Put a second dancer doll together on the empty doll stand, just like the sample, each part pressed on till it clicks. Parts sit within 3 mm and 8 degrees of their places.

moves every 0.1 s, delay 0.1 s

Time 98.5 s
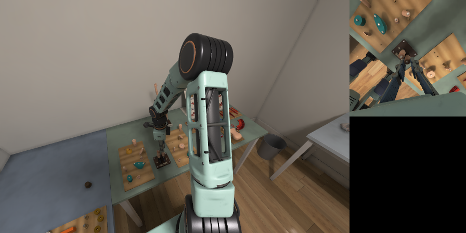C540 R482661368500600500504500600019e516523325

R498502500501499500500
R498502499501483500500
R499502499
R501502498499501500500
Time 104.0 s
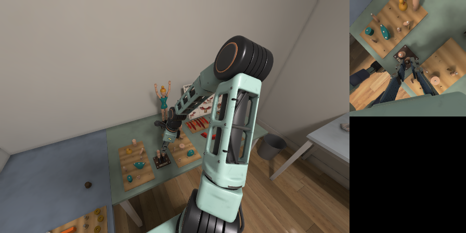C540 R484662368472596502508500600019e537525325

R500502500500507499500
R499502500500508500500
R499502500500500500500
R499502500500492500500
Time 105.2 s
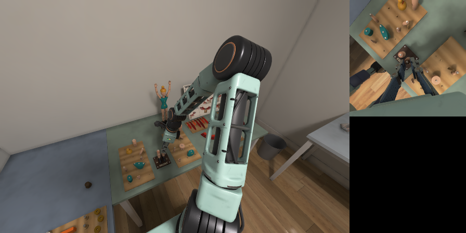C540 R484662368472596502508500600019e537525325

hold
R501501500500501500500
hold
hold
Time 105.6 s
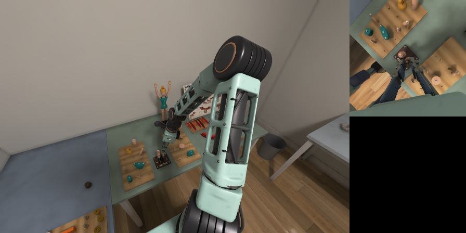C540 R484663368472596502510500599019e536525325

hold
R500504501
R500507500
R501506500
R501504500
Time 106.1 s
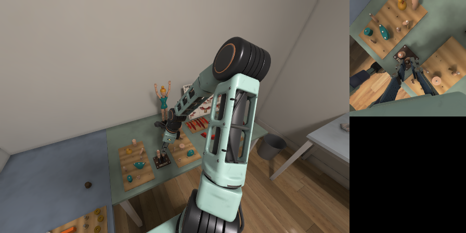C540 R484663368472596502510501599019e536525325

R501500500
R501496500
R500495500500500499500
hold
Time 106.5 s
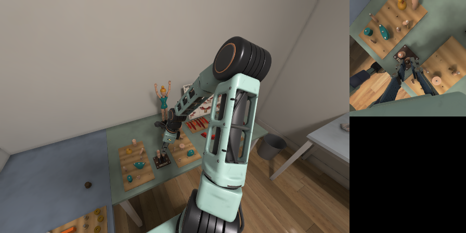C540 R484663368472596502510501599019e537525325

hold
R501495500500500501510
hold
R501497500
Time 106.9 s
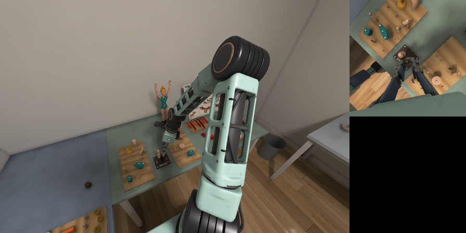C540 R484663368473596502510501599021e536525325

R500501500500500500500
hold
hold
hold
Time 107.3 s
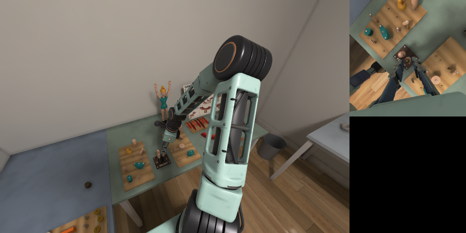C540 R484662368472596502510501599029e536524324

R500495500
R500489501
R502482505
R504480510500499499500
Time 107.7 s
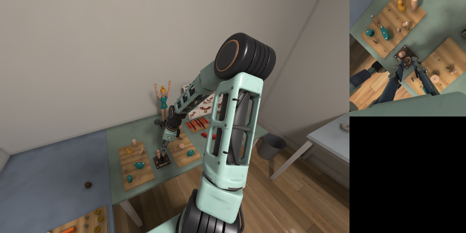C540 R484659369472596502510500599029e536523323

R508487518501497498500
R511498527501495497500
R515507537501492495500
R519510545502489494500
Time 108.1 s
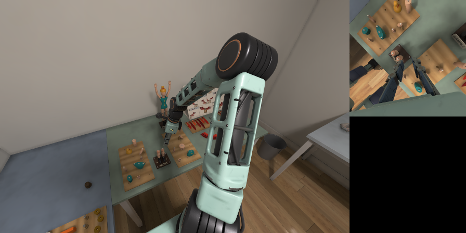C540 R488655378476597502504499600029e537523322

R521511549503487493500
R523511551503487492510
R522510552502486492500
R522509552502486491500
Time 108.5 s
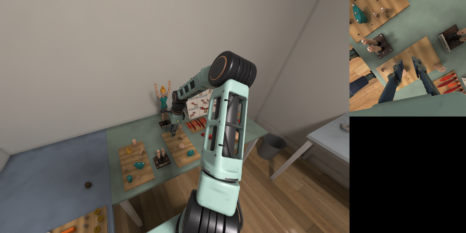C540 R498660399486599501485497599037e537534334

R522509552502487492500
R521508550502488493500
R519507545501490494500
R514506535501492495500
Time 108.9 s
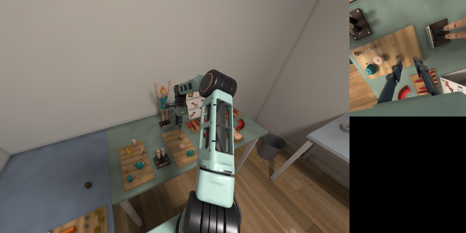C540 R507664422497600500465499594039e534550346

R510504524502495497500
R506502515
R503500508501499499500
hold
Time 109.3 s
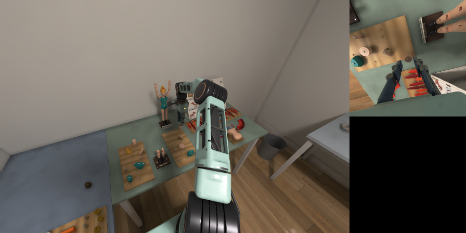C540 R511665431500600500459500591039e532561352

hold
hold
R500500500
hold
hold
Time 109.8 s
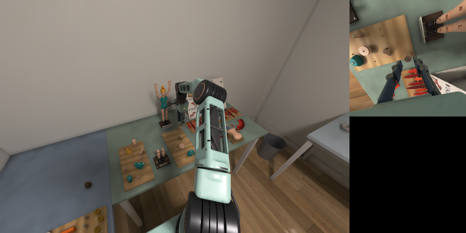C540 R511665431501600500459500591039e531561352

R500509500
R500518501
R500525501
R500527501
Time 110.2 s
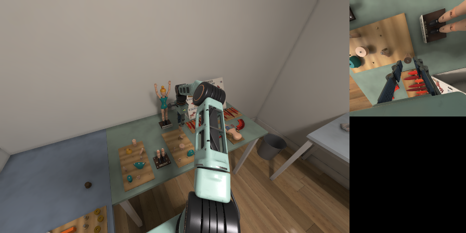C540 R512670431501600500459500591039e531563353

R500522500
R500514500
R500507500
hold
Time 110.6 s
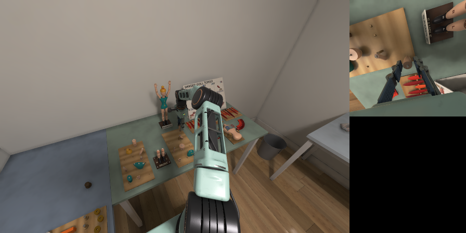C540 R512679431501600500459500591039e531569354

hold
R500499500500500500461
hold
hold
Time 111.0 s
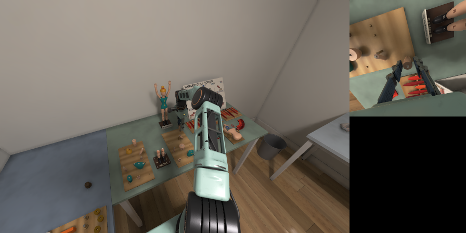C540 R512679431501600500459500591035e531569355

hold
hold
hold
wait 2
R500495500
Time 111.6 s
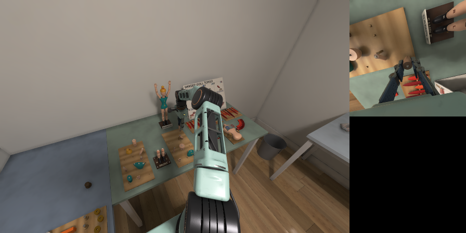C540 R512679431501600500459500591026e531569355

R499488498
R495482491
R490478482
R484476470e505463484
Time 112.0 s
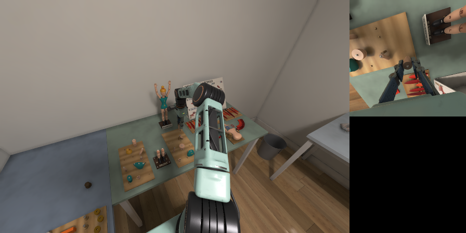C540 R511674430501600501459500591026e531564353

R479476460
R475476454
R473476451
R473476451
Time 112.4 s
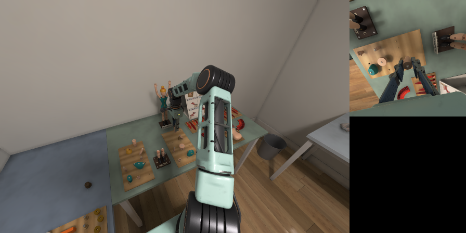C540 R502664414501600502459499591026e531546344

R473475451
R473476451
R473476451
R473476451
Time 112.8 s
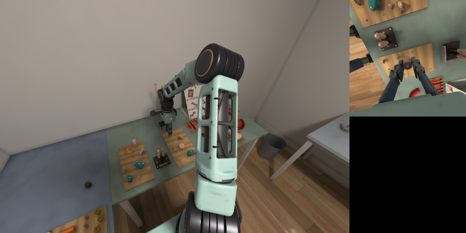C540 R489652390501600501459499591026e527529332

R474476453
R477480459
R481484467
R487489478
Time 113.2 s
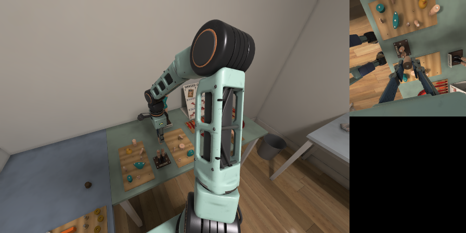C540 R479642371501600501459499591026e522517318

R492493486
R496497494
hold
hold
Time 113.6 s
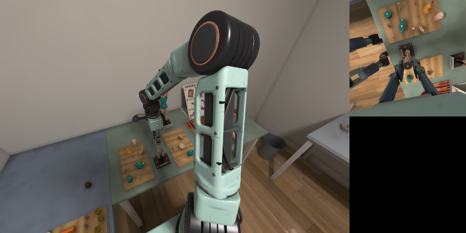C540 R476639365501600500459500591026e520514313

hold
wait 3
R499512500
R499523500
R500524500
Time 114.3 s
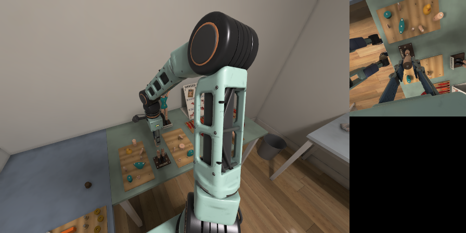C540 R475641366501600500459500591026e520515314

R500518500500500501500
R500514500
R500511500
R500506500
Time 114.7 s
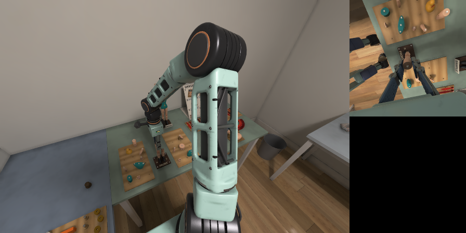C540 R475650365500600500459500591026e519519320

R500502500
hold
hold
R500504500
R500507500
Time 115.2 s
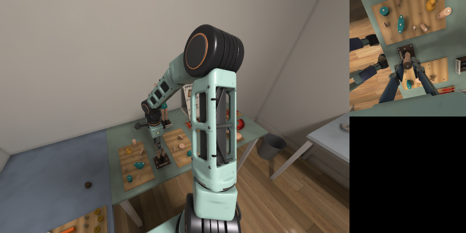C540 R475652366500600500459500591026e519519320

R500507500
R500506500
R500502500
R500498500
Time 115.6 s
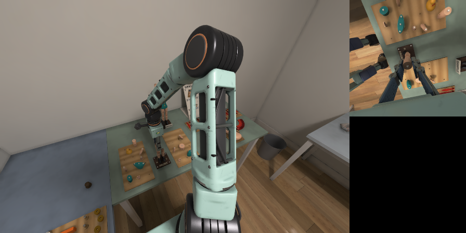C540 R475652366500600500459500591026e519519321

R500497500
hold
hold
R500497500500500500511
hold
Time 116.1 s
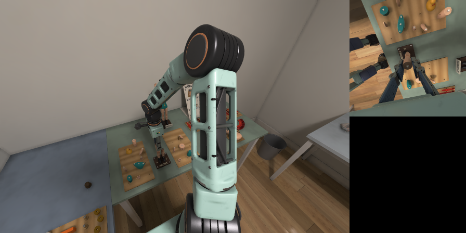C540 R476652365500600500459500591026e519519320

hold
hold
R500500500
hold
hold
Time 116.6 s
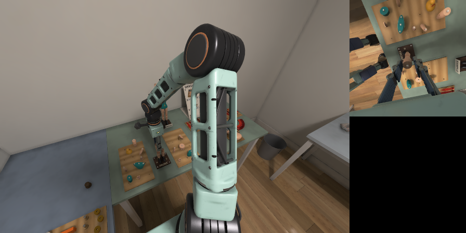C540 R475651365500600500459500591037e519519320

hold
R500495500
R500489500
R497480500
R493474499
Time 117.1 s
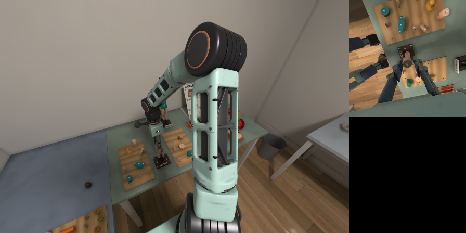C540 R476649365500600500459500591037e519518318

R487479498
R480489498
R473502502
R470511507
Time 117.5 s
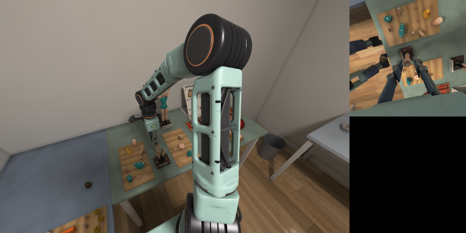C540 R470640365500600500459500591037e518515315

R466519516
R461523525
R460526531
R461527533
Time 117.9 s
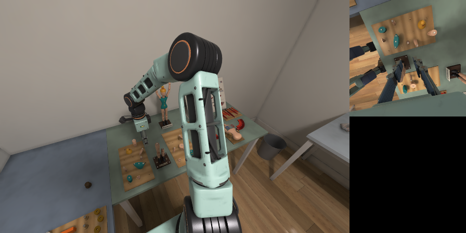C540 R455647372501600499459501591037e509525326

R462527533e474541530
R464526533
R468522530
R475517525502500501500
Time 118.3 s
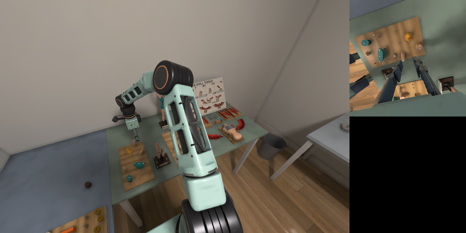C540 R439659385501600499459502591037e497543340

R484511517
R491507511
hold
R499501502
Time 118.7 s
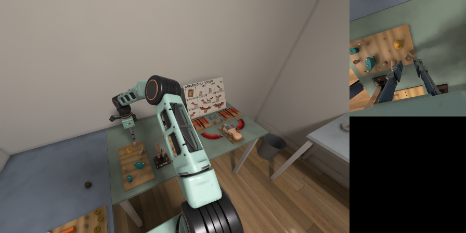C540 R431665393501600499459501591037e490553344

hold
hold
hold
hold
hold
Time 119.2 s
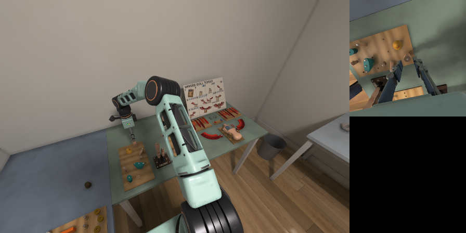C540 R431665394500600500459500591037e490553344

R500509500
R500518500
R499525499
R499526500
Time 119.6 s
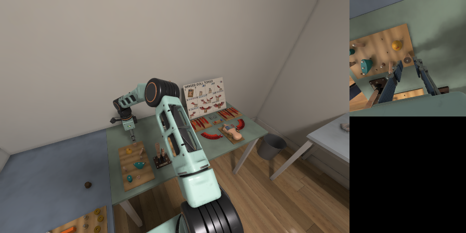C540 R431670394501600500459500591037e490555345

R500522500
R500514500
R500507499
hold
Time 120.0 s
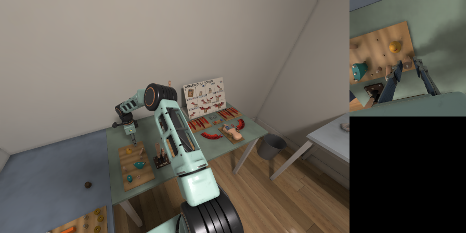C540 R430679394501600500459500591037e488560346

hold
R500500500500500500463
hold
hold
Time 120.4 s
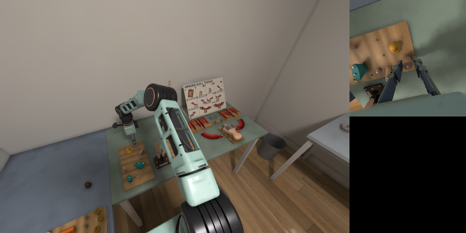C540 R431679394501600500459500591032e488561346

hold
hold
hold
R500494500
R501487499
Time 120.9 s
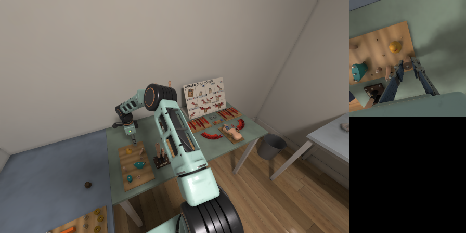C540 R431679394501600500459500591026e488561346

R508478496
R517470492
R528464487
R537461483
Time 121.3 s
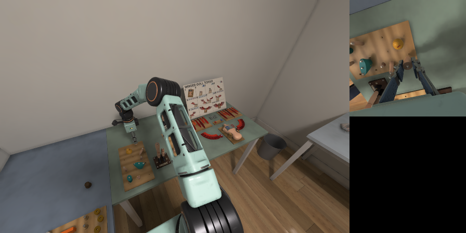C540 R434670392500600501459499591026e492552344

R540460480
R541460479
R542461479e535463473
R542461479
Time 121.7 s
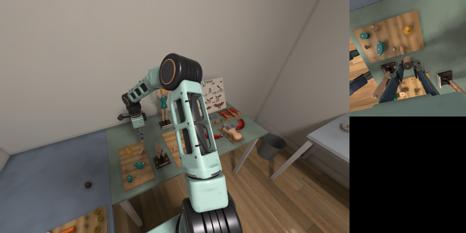C540 R450653384500600501459499591026e506533334

R543462479
R542467479
R540476480
R536486482
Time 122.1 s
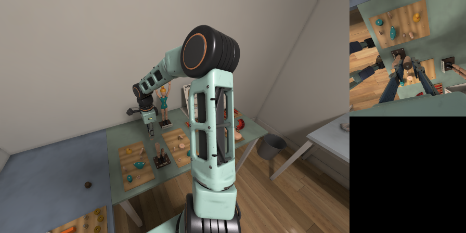C540 R469636375500600501459499591026e519518319

R526502487
R517514492
R509517496
R504513499
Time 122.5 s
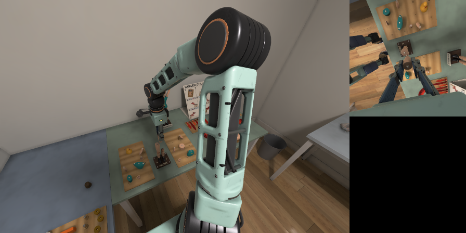C540 R481636369500600500459499591026e523514311

R501507500
R500502500
hold
hold
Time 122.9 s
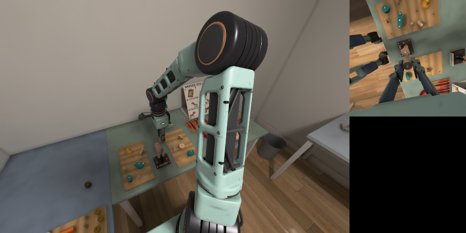C540 R482639368500600500459500591026e524515313

R500500500
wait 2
R500512500
R500523501500500501500
R500524501
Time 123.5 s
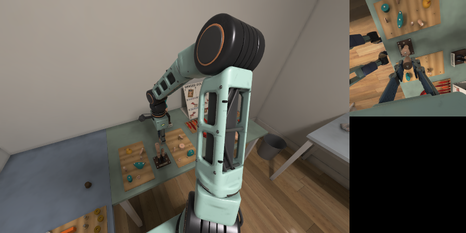C540 R482643368500600500459500591026e523515314

R500518500
R500515499
R500512500
R500506500
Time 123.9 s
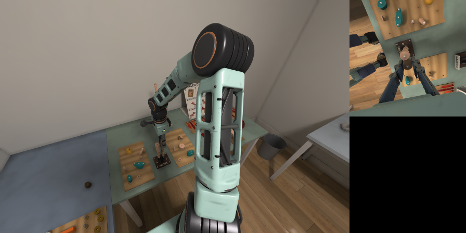C540 R482651368499600500459500591026e523519319

hold
R500501500
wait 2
R500504500
R500507500
hold
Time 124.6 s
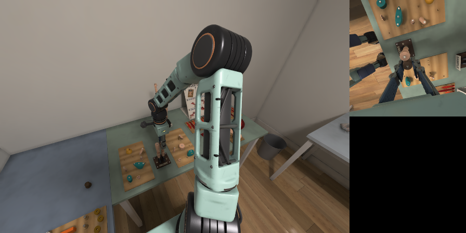C540 R482652368500600500459500591026e522519321

hold
R500502500
R500498500
R500497500
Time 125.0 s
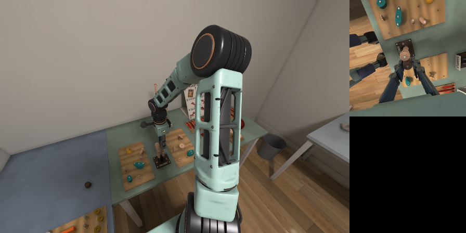C540 R482652368500600500459500591026e522519320

hold
hold
R499497500500500500511
hold
R500497500
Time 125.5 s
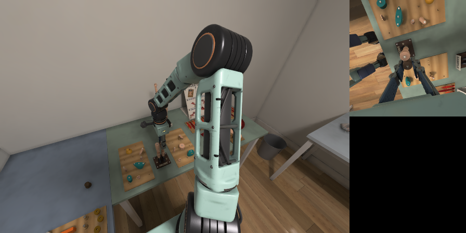C540 R482652368500600500459500591026e522519320

hold
hold
hold
R500495500
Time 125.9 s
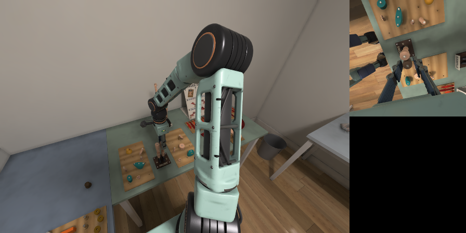C540 R482651368500600500459500591037e523519320

R501488501
R505478502
R509474504
R516481507
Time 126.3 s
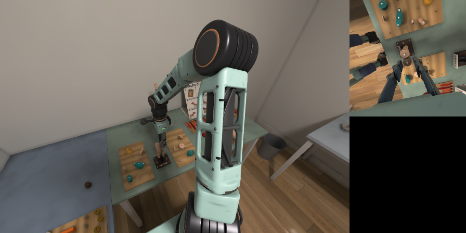C540 R482647368500600500459500591037e524517316

R523493509
R530509509
R537521508499499499506
R543531507e521513515
